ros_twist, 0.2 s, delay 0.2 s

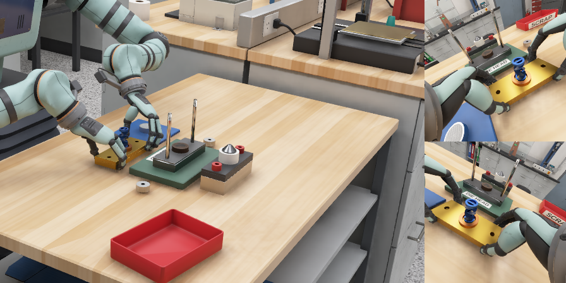R 486 -107 16, 0 39 -92, 100 1 0, 47, tips 13 8 105, 18 68 105, 3 69 105. L 484 6 16, 0 -39 -92, -100 0 0, 47, tips 13 -10 105, 18 -70 105, 3 -70 105. Base. Camera 1242 -1230 619, -39 84 -38, 89 45 8

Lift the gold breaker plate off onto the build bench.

right_twist: {linear: {x: 0.000, y: 0.000, z: 0.000}, angular: {x: 0.00, y: 0.00, z: 0.00}}
right_gripper: {position: 0.050}
right_thumb: {thumb_x: 0.000, thumb_y: -0.061, thumb_z: 0.005}
right_index: {index_x: 0.000, index_y: 0.040, index_z: 0.005}
right_middle: {middle_x: 0.001, middle_y: 0.024, middle_z: 0.003}
left_twist: {linear: {x: 0.000, y: 0.000, z: 0.000}, angular: {x: 0.00, y: 0.00, z: 0.00}}
left_gripper: {position: 0.050}
left_thumb: {thumb_x: -0.005, thumb_y: 0.061, thumb_z: 0.005}
left_index: {index_x: 0.000, index_y: -0.040, index_z: 0.000}
left_middle: {middle_x: 0.002, middle_y: -0.026, middle_z: 0.003}
cmd_vel: {linear: {x: 0.000, y: 0.000}, angular: {z: 0.00}}
